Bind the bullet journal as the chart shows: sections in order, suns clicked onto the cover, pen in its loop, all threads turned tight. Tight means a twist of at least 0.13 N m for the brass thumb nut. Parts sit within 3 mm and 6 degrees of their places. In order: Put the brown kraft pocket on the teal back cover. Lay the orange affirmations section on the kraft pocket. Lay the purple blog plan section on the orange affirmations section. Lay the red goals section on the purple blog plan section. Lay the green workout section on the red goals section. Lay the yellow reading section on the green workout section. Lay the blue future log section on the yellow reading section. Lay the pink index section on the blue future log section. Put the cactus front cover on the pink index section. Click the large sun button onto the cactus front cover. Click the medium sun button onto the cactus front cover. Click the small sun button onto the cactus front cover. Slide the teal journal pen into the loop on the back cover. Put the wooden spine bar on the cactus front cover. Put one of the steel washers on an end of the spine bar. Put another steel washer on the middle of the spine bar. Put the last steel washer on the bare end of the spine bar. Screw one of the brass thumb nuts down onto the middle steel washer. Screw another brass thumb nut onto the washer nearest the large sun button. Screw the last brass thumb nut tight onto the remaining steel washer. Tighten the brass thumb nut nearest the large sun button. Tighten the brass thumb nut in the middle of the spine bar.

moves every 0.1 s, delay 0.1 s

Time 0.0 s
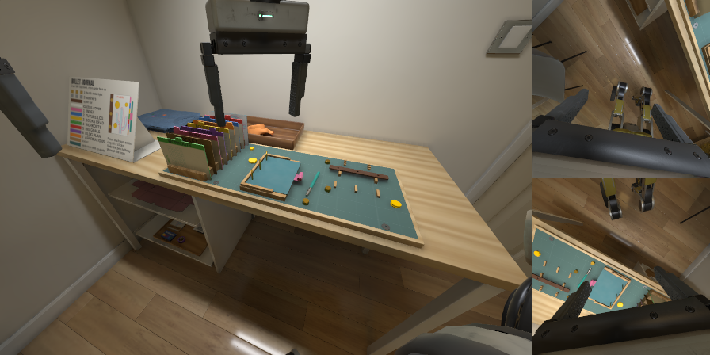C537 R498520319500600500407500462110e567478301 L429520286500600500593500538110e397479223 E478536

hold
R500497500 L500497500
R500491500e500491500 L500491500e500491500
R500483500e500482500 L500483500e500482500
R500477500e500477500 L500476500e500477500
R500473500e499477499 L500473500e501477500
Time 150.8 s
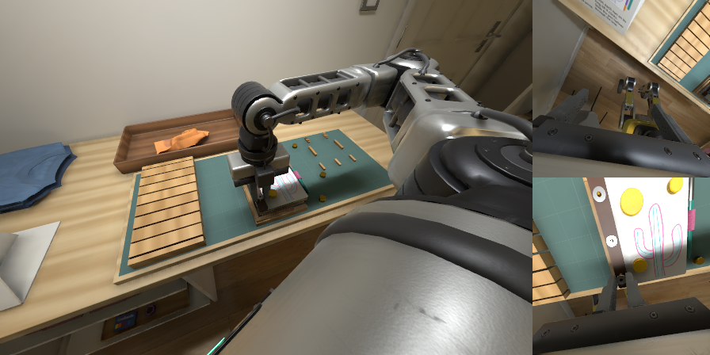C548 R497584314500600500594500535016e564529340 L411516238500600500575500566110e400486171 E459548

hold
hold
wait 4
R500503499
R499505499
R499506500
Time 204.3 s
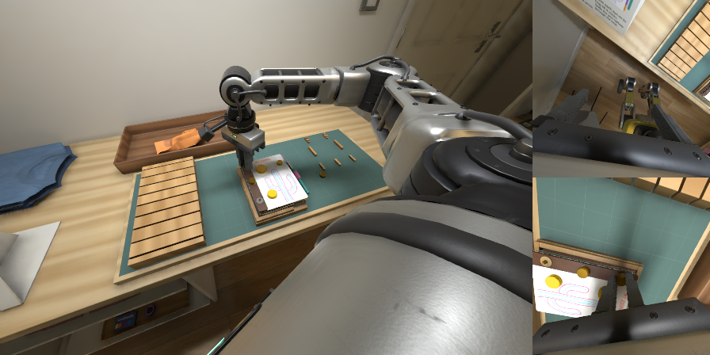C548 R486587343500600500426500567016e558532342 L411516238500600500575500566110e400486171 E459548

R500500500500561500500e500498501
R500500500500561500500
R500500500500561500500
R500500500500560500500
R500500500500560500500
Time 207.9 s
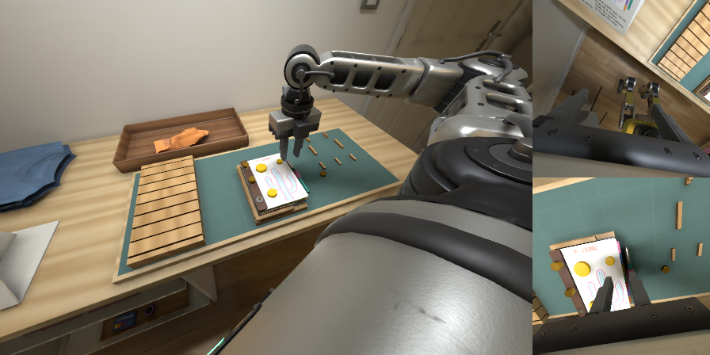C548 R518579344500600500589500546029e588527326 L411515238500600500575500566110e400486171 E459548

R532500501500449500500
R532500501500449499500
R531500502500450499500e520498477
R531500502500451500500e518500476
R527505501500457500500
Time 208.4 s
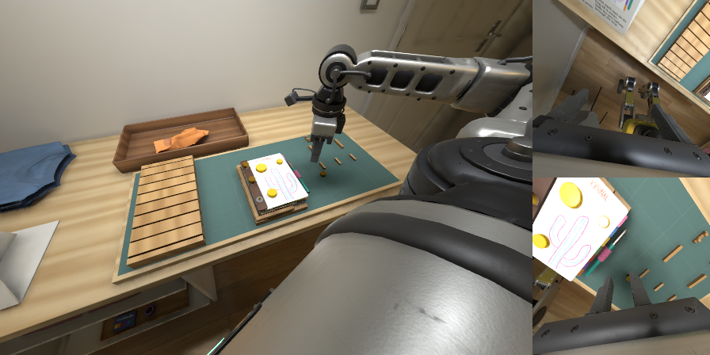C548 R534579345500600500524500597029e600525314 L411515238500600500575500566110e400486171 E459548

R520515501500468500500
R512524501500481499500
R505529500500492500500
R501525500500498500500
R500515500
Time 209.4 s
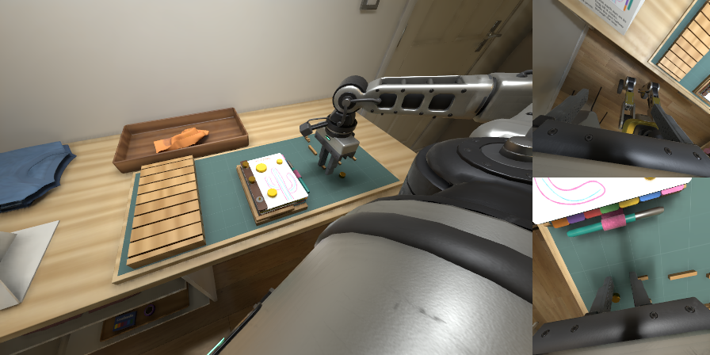C548 R544592345500600500465500594029e604524307 L411515238500600500575500566110e400486171 E459548

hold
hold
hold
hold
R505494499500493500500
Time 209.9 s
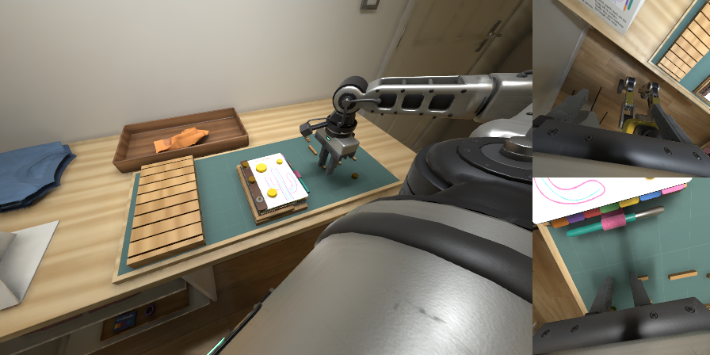C548 R545592345500600500465500594029e604524307 L411515238500600500575500566110e400486171 E459548

R512489499500485500500
R519491498500476500500
R524497498500470500500e510499480
R527500498500467500500
R528500498500465500500
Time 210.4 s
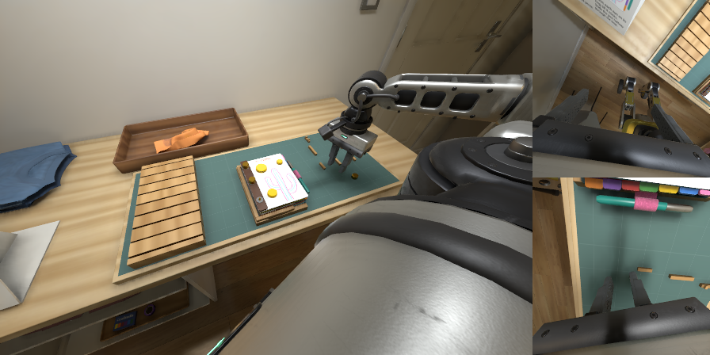C548 R553589345500600500432500574029e608523300 L411516238500600500575500566110e400486171 E459548

R528500497500465500500
R526500497500466500500
R522503498500471499500e505499484
R517507499500478499500
R510507499500488500500
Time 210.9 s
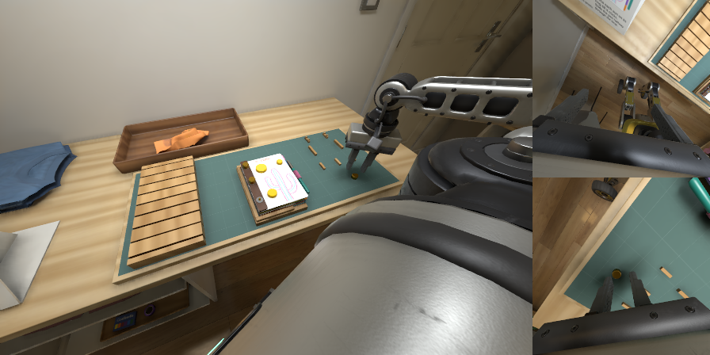C548 R567590343500600500403500524029e612520290 L411515238500600500575500566110e400486171 E459548

R504505500500496500500
R500503500
hold
R500501500
hold
hold
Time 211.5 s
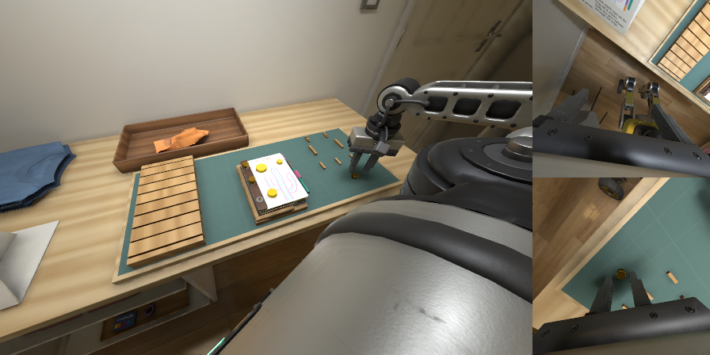C548 R568592343500600500401500517029e612520288 L411515238500600500575500566110e400486171 E459548

hold
R500506500
R500512500
R500514500
R500512500
R500507500
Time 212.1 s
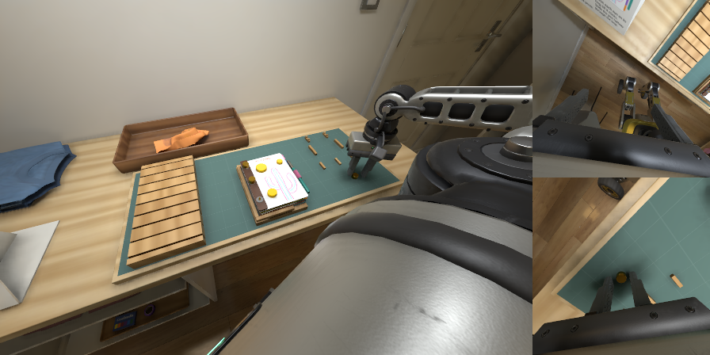C548 R568596343500600500401500517029e612520289 L411515238500600500575500566110e400486171 E459548

R500503500
hold
R500500500500499500471
hold
R500500500500500500500
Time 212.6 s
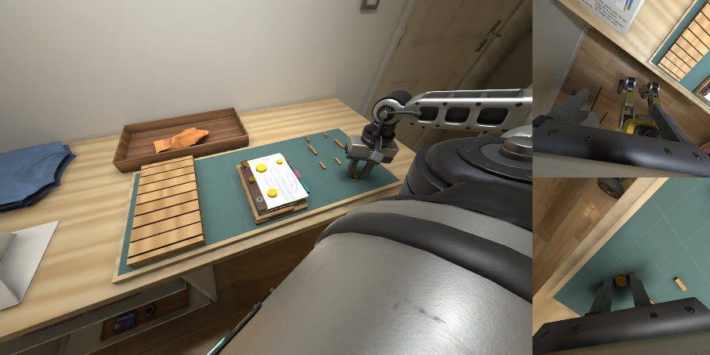C548 R569598343500600500401500517029e612520290 L411515238500600500575500566110e400486171 E459548

hold
hold
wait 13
R500483500
R499465500e503500490
R496454498500498500500e502502492
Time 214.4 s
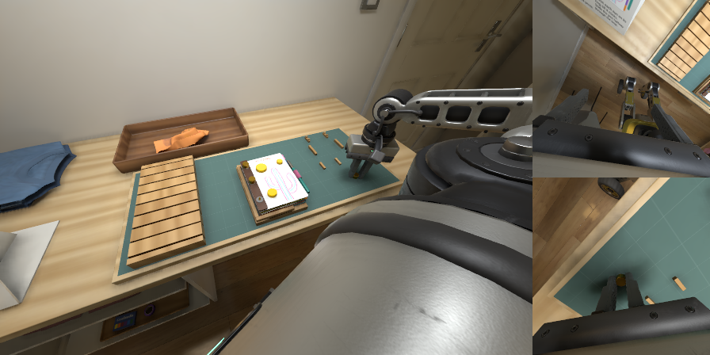C548 R568595343500600500401500517017e612520289 L411515238500600500575500566110e400486171 E459548

R488454495500494500500e501501497
R469470488500483500500e496502512
R450488481499473500500e492506527
R440498478499468500500
R439500478500468500500
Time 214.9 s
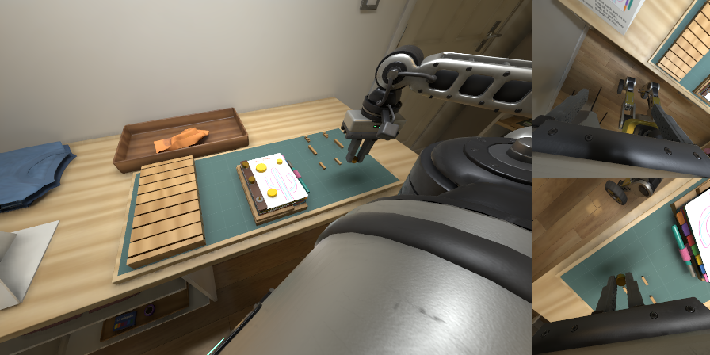C548 R556577338500600500400500493017e611522292 L411515238500600500575500566110e400486171 E459548

R440500477500467500500
R440500477499466501500
R440501476499462501500
R442500476500458501500
R449500478500456500500
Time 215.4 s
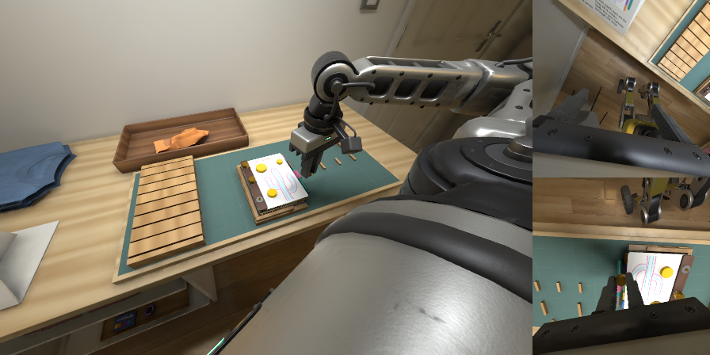C548 R527577328500600500419500441017e595526320 L411515238500600500575500566110e400486171 E459548

R457500481500455500500
R463500483500455500500e454505527
R468501484500458501500e458502519
R476508488500468501500
R484514492499479500500
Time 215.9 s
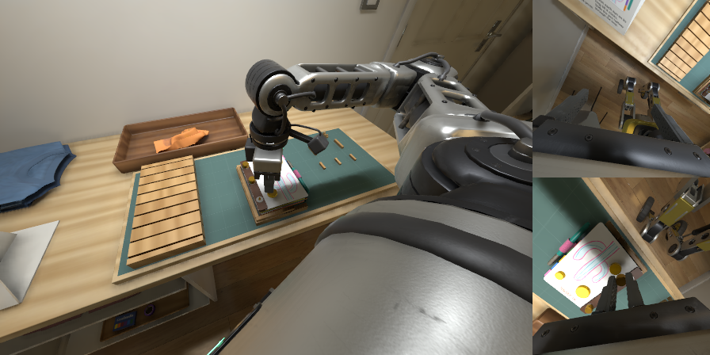C548 R502578317501600500490501401017e569530338 L411515238500600500575500566110e400486171 E459548

R492513497500490500500
R498507499
R501503500
hold
R500501500
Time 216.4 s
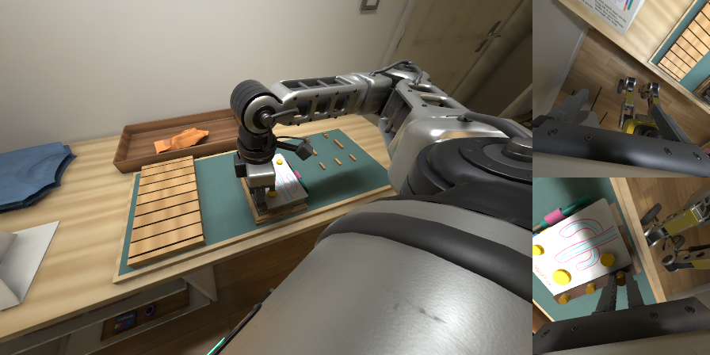C548 R497583314500600500516500401017e563533340 L411516238500600500575500566110e400486171 E459548

hold
hold
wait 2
R499501500
R499502500
R499503500499500500500
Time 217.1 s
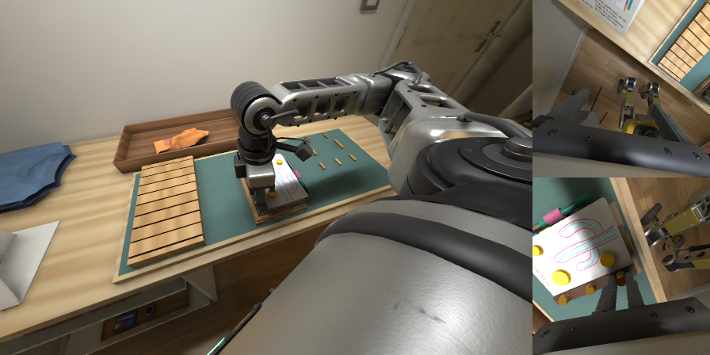C548 R496584314500600500516500401017e563534340 L411516238500600500575500566110e400486171 E459548

R500504500
R500504500
R500504500500504500500
R500502500500524500500
R500501500500547500500
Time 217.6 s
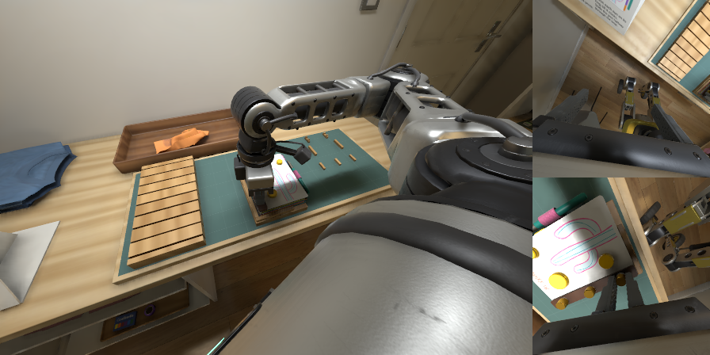C548 R496586314500600500510500400017e563534340 L411516238500600500575500566110e400486171 E459548

R500500500500558500500
R500500500500559500500
R500500500500559500500e499498500
R500500500500560500500
R500500500500560500500
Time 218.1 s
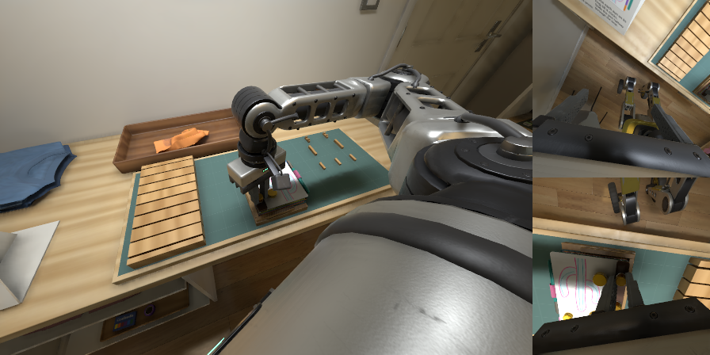C548 R496585314500600500425500434017e564535340 L411515238500600500575500566110e400486171 E459548

R500500500500560500500
R500500500500560500500
R500500500500560500500
R500500500499560500500e501498500
R500500500499559500500
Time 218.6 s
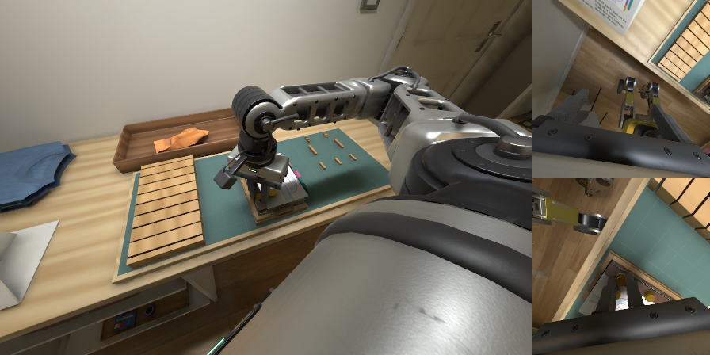C548 R496585314500600500412499548017e564536340 L411515238500600500575500566110e400486171 E459548

R500500500500560500500
R500500500500560499500
R500500500500560499500
R500500500500560500500
R500500500500560500500e500500500
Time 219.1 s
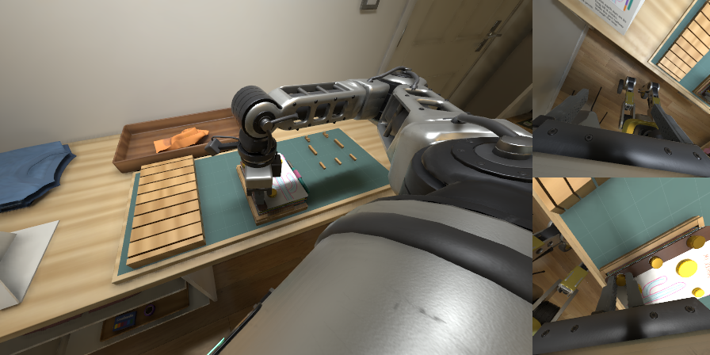C548 R496585314500600500504500600017e563536340 L411515238500600500575500566110e400486171 E459548

R500500500500560500500
R500500500500560500500
R500500500500559500500
R500500500500559500500e499500500
R500500500500560500500
